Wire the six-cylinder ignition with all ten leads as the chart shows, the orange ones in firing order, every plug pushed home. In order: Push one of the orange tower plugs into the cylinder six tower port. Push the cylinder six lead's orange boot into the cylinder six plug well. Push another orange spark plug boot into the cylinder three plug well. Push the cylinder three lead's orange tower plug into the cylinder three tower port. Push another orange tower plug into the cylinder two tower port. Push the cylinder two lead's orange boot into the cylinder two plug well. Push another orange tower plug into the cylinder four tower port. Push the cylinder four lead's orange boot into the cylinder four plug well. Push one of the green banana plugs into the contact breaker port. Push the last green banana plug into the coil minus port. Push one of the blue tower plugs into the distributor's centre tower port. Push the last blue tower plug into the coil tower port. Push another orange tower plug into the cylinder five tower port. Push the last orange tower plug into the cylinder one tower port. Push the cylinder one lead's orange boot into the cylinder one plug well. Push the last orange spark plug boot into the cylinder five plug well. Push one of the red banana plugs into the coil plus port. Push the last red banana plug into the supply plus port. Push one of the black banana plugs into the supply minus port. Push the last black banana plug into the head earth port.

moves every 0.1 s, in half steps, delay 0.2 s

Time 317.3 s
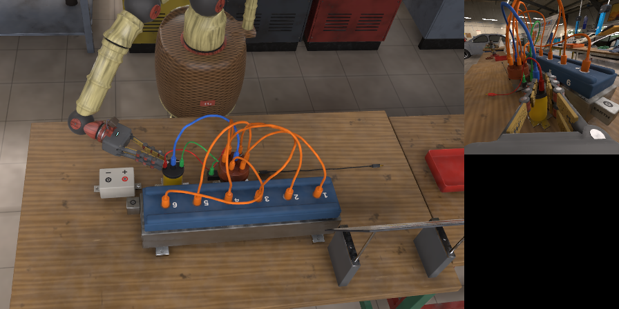C551 R478824498592512463463498407019e459741584

R500496504
R495494507
R483492511499500503500
R474490515497500504500
R471490526491498509519
R470492538480494519500
R475494548471488530500
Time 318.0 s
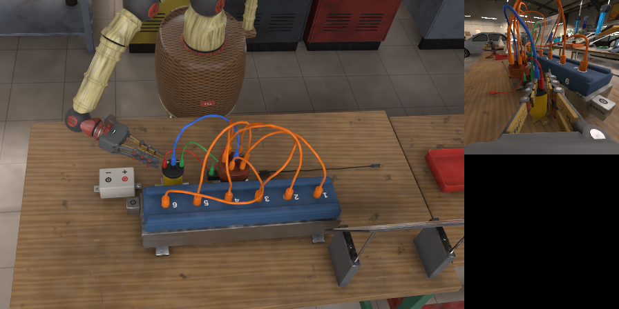C551 R476823499592513463463497407019e458740586

R489498559462482539500
R507498563454476546500
R524500562451468549500
R536500558450460548500
R542498553453456544500
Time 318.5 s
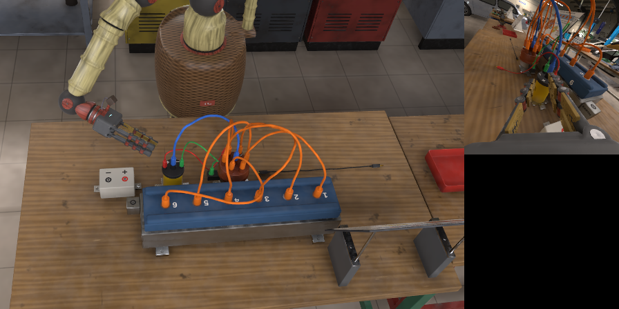C551 R470822513590529467480460411036e459732595

R545498549454452541500
R547498544454448539500
R549500540455446536500
R550500537456444533500
R548498534457440531500
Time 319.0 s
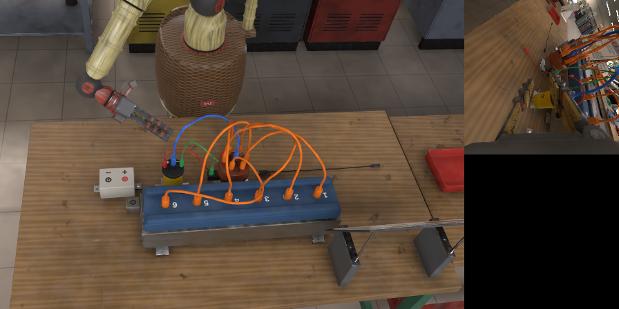C551 R479823526584550482529428437038e472721603

R549498531459438530500
R549500527462438526500
R548500525462436522500
R546502524462434519500
R547502523464434518500
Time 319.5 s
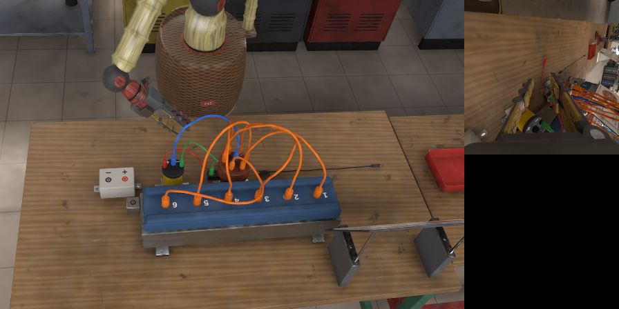C551 R494824535570571501571430504038e486714609

R548502520466434517500
R547504519467432514500
R546504515469430513500
R547506512471430510500
R545506509473430509500
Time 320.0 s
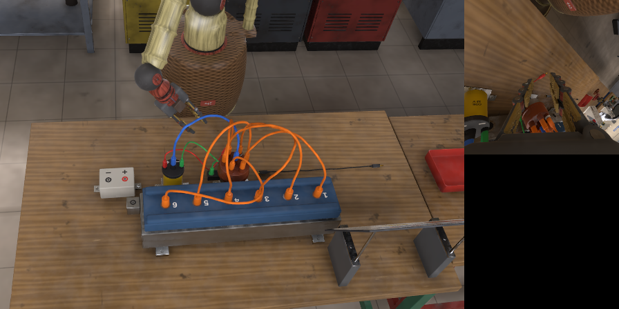C551 R506826541552584514556454568038e498710615

R543508505473430509500
R545510504474428506500
R543512501476426505500
R541516497478426505500
R538518492479428504500
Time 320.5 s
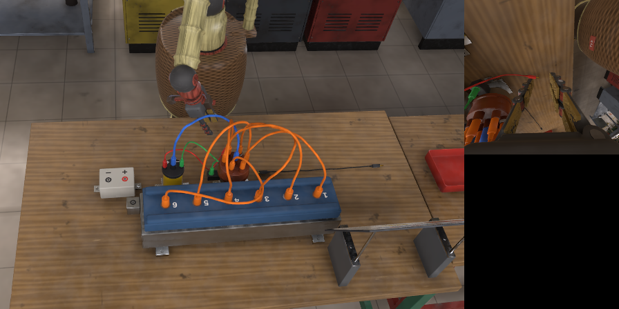C551 R517828543534592519507477597038e506709618

R536520486480428505500
R533522481480426505500e523506479
R528528479483432502500
R521534480485444501500
R512538485489458501500
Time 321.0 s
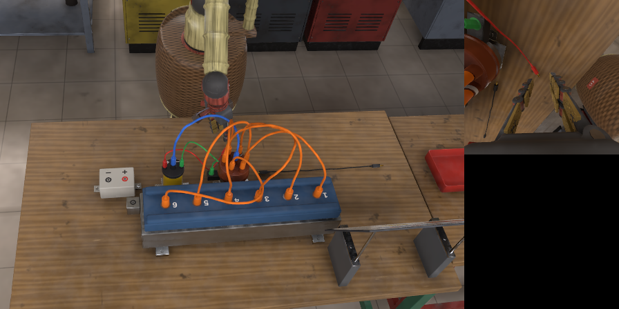C551 R529835540514597518435495576038e512711615

R504538491494474501500
R501534497496488500500
R498526501
R498512501
R498502501
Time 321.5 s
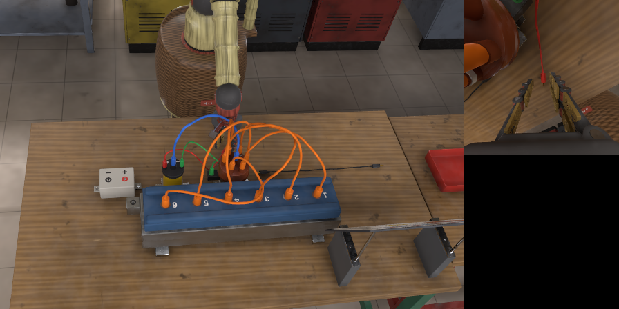C551 R533846536507599514413499549038e515715610

R498498501500500500500
Re501486484
Re502486486
R497496504
R497496504
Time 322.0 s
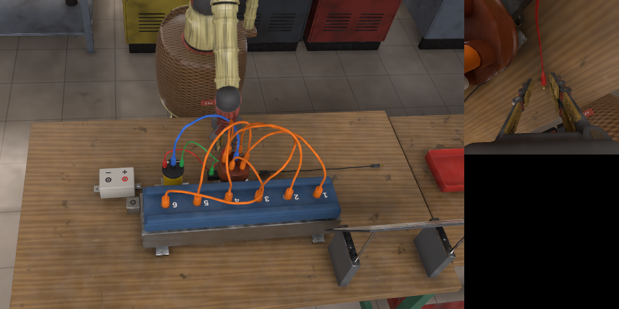C551 R533848536507599514413499549038e516716609

hold
hold
hold
R496498500
hold
hold
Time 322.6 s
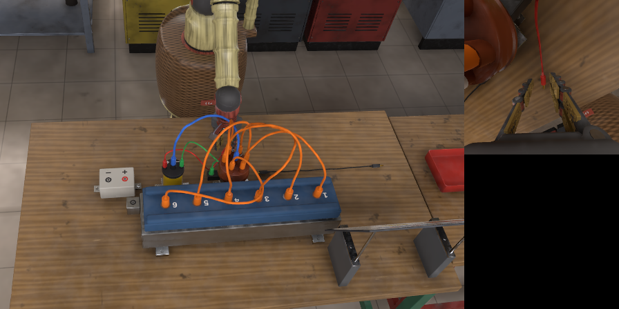C551 R533848536507599514413499549038e516715608

R498498501
hold
R498498501500500500482
R497500504
R497504504500498500500
R497508504
R497508504497498499500
